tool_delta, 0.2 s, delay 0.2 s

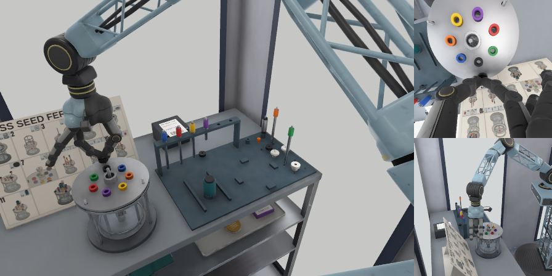R -300 478 615, 0 100 -1, -97 0 -23, 0, tips 0 -14 176, 30 120 160, 0 5 177, -30 116 164. Camera 690, -1 58 82, 100 1 0

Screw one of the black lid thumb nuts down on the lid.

R499499505500500589500t500503499i500501500m500499501r500505496
